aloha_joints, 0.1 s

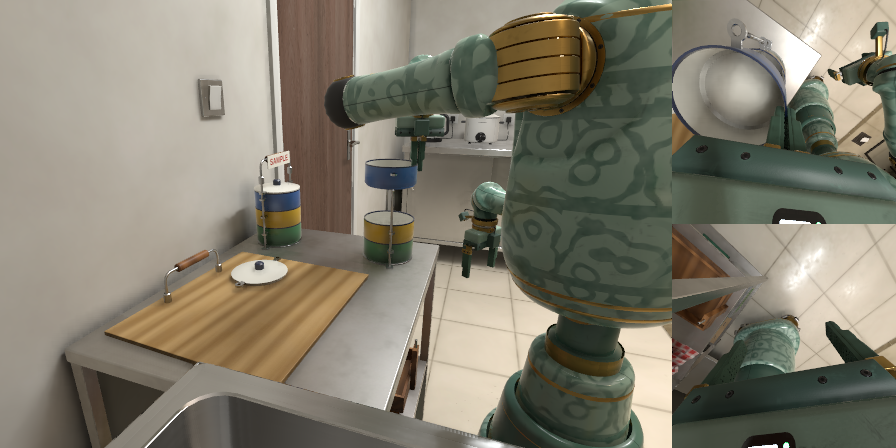R joints 4 -1 -8 98 41 -121 49, 362 -196 772, 0 0 -100, 0 -100 0, 110. L joints 84 14 -77 96 127 -128 87, 429 19 1082, -1 1 -100, -62 -78 0, 3. Torso joints 404. Base. Camera -239 749 1251, 77 -56 -31, -59 -81 0
[1.468, 0.249, -1.339, 1.680, 2.219, -2.230, 1.522, 0.03, 0.072, -0.009, -0.136, 1.702, 0.710, -2.104, 0.854, 1.00, 0.404, 0.000, 0.000, 0.000]

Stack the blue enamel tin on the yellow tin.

[1.419, 0.246, -1.342, 1.681, 2.156, -2.221, 1.519, 0.00, 0.071, -0.010, -0.135, 1.706, 0.711, -2.107, 0.855, 1.00, 0.403, 0.000, 0.000, 0.000]
